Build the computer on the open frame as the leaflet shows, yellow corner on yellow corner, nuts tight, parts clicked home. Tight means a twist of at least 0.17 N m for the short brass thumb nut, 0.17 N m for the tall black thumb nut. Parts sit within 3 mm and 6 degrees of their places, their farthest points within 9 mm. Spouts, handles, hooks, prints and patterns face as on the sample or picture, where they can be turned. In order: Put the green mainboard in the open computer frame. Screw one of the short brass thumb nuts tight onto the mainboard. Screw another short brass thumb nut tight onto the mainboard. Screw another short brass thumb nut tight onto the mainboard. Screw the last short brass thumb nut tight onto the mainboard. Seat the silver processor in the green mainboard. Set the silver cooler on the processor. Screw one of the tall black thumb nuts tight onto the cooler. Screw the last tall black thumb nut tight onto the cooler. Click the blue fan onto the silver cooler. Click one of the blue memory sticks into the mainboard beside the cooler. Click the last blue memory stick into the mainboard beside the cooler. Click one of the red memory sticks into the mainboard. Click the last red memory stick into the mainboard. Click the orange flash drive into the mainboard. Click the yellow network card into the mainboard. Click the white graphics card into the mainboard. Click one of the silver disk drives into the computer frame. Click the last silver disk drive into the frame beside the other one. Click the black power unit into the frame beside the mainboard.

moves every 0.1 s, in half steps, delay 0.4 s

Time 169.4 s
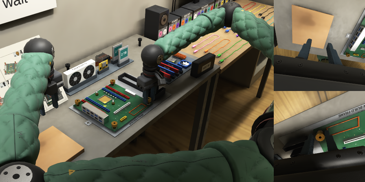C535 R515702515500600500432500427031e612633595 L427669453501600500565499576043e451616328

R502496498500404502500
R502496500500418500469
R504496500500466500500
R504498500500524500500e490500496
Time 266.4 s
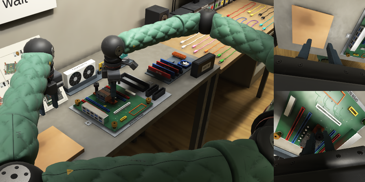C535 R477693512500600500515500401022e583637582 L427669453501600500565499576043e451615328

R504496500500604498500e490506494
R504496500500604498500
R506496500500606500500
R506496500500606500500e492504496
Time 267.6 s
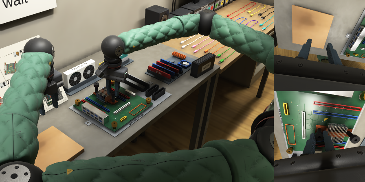C535 R477693512500600500406500535022e583638582 L427669453501600500565499576043e451615328

R506496500498604498500
R506496500498606498500
R506496500498606498500
R506496500498606498500e490508494
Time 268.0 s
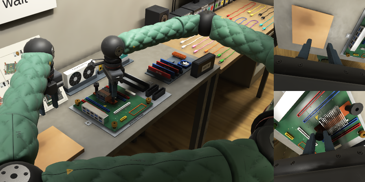C535 R477693512499600500470500595022e583639582 L427669453501600500565499576043e451615328

R506496500498606500500
R506496500498606500500
R506496500498604500500
R506496500498606500500
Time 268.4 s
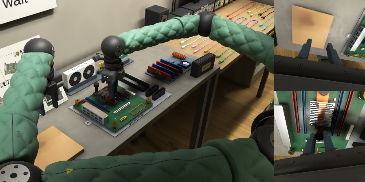C535 R477693512500600500547500588022e583640582 L427669453501600500565499576043e451615328

R506496500498604500500e490506494
R506496500500604500500
R506496500500594500500
R504496500500574500500
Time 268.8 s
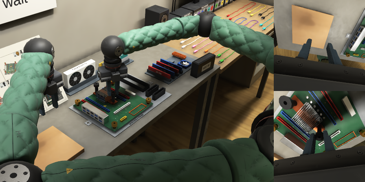C535 R477693512500600500596500527022e583640582 L427669453501600500565499576043e451615328

R504496500500544500500
R504496500500516500500
hold
hold
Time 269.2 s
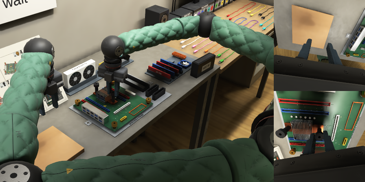C535 R477693512500600500588500453022e583641582 L427669453501600500565499576043e451615328

R504496500500470500510
R504496500500438500509
R504496500500412500500
R504496500500400500500
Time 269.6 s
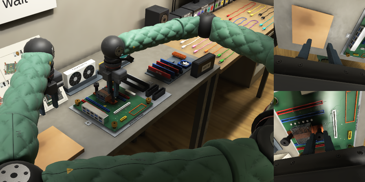C535 R477693512500600500577500436022e583641582 L427669453501600500565499576043e451615328

R504498500500392500500
R502498500500394500500e492498496
R502498500500394500500
R502496500500396500500
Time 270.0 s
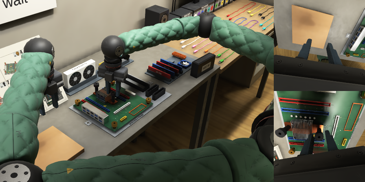C535 R478693512500600500596500471031e583641582 L427669453500600500565500576043e451615328

R502494500500394502500
R504496500500394502500
R504498500500392500500
R502498500500392500500
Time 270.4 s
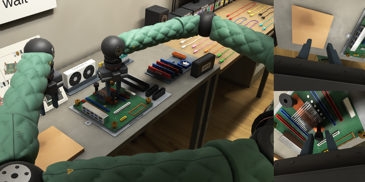C535 R478693512500600500587500550031e583640582 L427669453501600500565500576043e451615328

R502496500500394500500e492496496
R502496500500394500500
R504496500498394500500
R504498500498394500500
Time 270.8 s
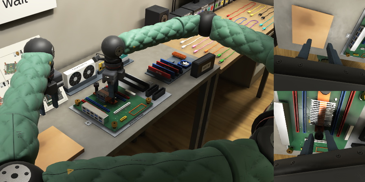C535 R478693512500600500534500594031e583640582 L427669453501600500565500576043e451615328

R504498502500394502500
R502498500500394502500
R502498500500392500500
R502496498500396500500e490500494
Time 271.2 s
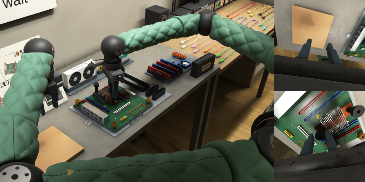C535 R477693512501600500446501584031e583638582 L427669453501600500565499576043e451616328

R504496500500394500500
R504498500500392500500
R504500500500396500500
R502496500500396502500
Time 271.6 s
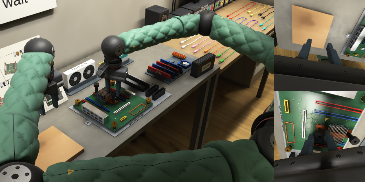C535 R477693512500600500402500519031e583639582 L427669453500600500565500576043e451616328

R502496500498392500500
R502496500500394500500
R502496500500394502500
R504498500500394500500
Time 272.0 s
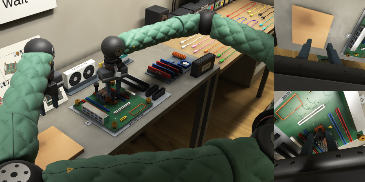C535 R478693512500600500418500443031e583638582 L427669453501600500565499576043e451614328

R504498500500402500500
R502496500500416500469
R502496500500462500500
R504498500500524500500e492498496
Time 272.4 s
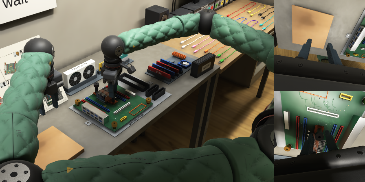C535 R477693512500600500484500401031e583638582 L427669453501600500565499576043e451614328

R504498500500570500500
R504498500500594500500
R502498500500604500500
R502498500500606500500
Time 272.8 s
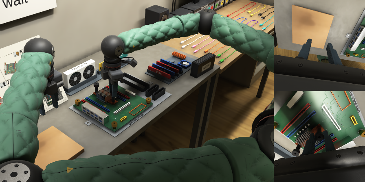C535 R477693512500600500539500408022e583638582 L427669453501600500565499576043e451614328

R502498500500608500500
R502498502500608500500
R504498502500608500500
R504498502500606500500
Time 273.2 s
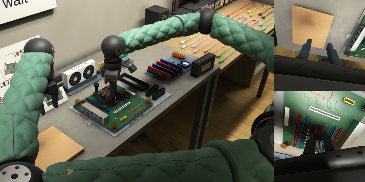C535 R478693512500600500477500403021e583637582 L427669453501600500565499576043e451615328

R504498502500606500500e490504494
R504498502500604500500
R504498502500608498500
R506498502500606498500
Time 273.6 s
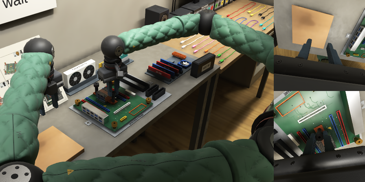C535 R477693512500600499413500451021e583638582 L427669453501600500565499576043e451615328

R506498502500606498500
R506498502500606498500e492504496
R506498502500608498500
R506498502500606498500
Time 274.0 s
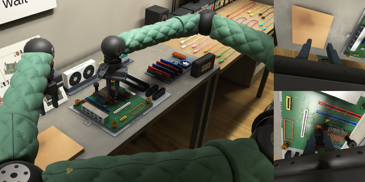C535 R477693512500600499404500528021e583638582 L427669453501600500565499576043e451615328

R506498500500606498500
R508498500500608498500
R508498500500606498500
R508498500500604498500
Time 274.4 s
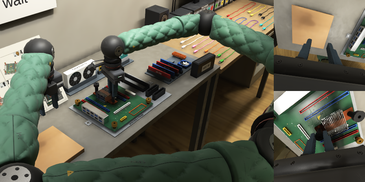C535 R477693512500600500455500589021e583639582 L427669453501600500565500576043e451616328

R508498500498606498500
R506498498498608498500e490504494
R506498498500604498500
R506498498500606498500
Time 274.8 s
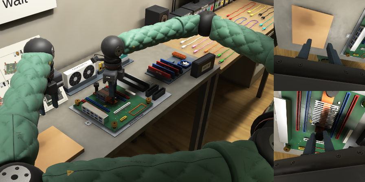C535 R477693512499600500533500594021e583640582 L427669453501600500565500576043e451616328

R506498498498604498500
R506498498498606498500
R506498498500602498500
R504498498500586498500
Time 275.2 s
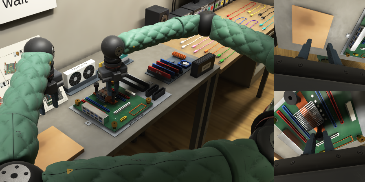C535 R477693513500600500591500541021e583639582 L427669453500600500565500576043e451615328

R504498498498564500500
R504498498498534500500
hold
R504498498498502500500
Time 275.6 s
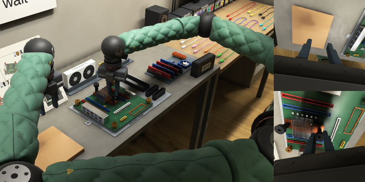C535 R477693513500600500593500463021e583641582 L427669453501600500565499576043e451615328

hold
hold
R504498498500470500510
R504498498500436500500
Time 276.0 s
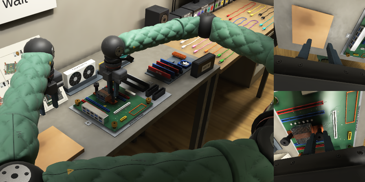C535 R477693513500600500578500437021e583642582 L427669453501600500565499576043e451615328

R504498498498414498500
R504498500498402500500e492496496
R502498500500394500500
R502496502500394500500
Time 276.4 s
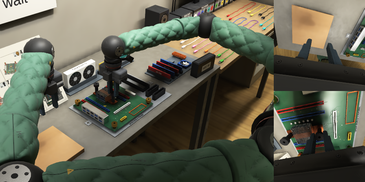C535 R477693513500600500582501443025e583642582 L427669453501600500565499576043e451615328

R502494500500394502500
R504496500500396502500
R504496500500394500500
R502496500500396500500
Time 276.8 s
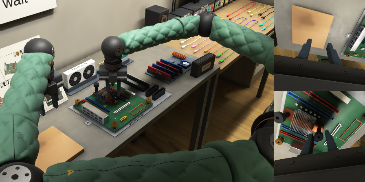C535 R478694512500600500599500512031e583640582 L427669453501600500565500576043e451616328

R502498500500396502500
R502498500500396502500e496500498
R504498500500394500500
R504496500500392500500
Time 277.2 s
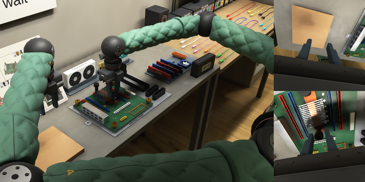C535 R478693512500600500559500580031e583640582 L427669453500600500565500576043e451616328

R504498500500394500500
R502498500500392500500
R502498500500396500500
R502496500500396500500e490500494
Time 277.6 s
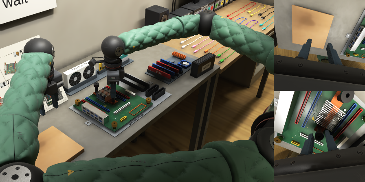C535 R477693512500600500483500599031e583639582 L427669453501600500565500576043e451616328

R504496500498394500500
R504498500498394502500
R504500502500394502500
R502496500500394500500
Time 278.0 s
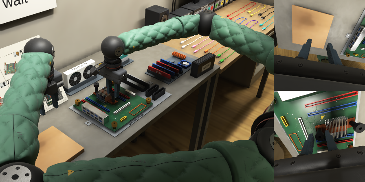C535 R477693512500600500418500557031e583639582 L427669453501600500565499576043e451616328

R502496498500394500500
R502496500500396500500
R502496500500396500500e492498496
R504498500500394502500
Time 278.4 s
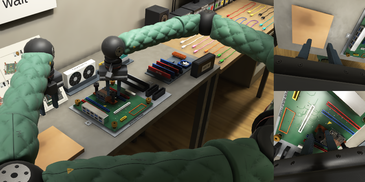C535 R478693512500600500402500480031e584638582 L427669453501600500565499576043e451615328

R504498500500392502500
R502494502500394500500
R502496500500404500500
R502498500500420500469
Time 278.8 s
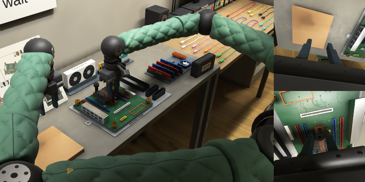C535 R477693512501600500447500415031e583637582 L427669453501600500565499576043e451615328

R504498500500464500500
R504496500500524500500
R502496500500570500500e490502494
R502496500500594500500
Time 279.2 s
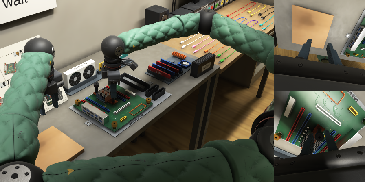C535 R477693512500600500514500401031e583637582 L427669453500600500565500576043e451615328

R502496500500604500500
R502496500500608500500
R502496500500606500500
R504496502500604500500e492502496
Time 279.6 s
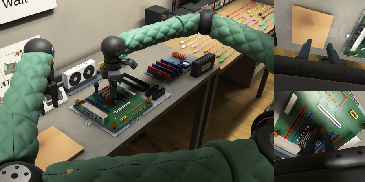C535 R477693512501600500514499401022e583637582 L427669453501600500565499576043e451615328

R504496502500606500500
R504496502500606500500
R504496502500604500500
R504496502500606498500
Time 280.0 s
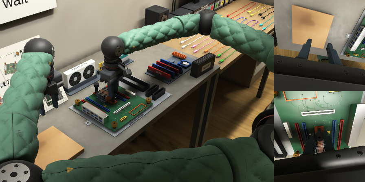C535 R477693512500600499439500421022e583638582 L427669453501600500565499576043e451614328

R504496502500606498500
R506496502500606498500
R506496502500606498500
R506496502500608498500
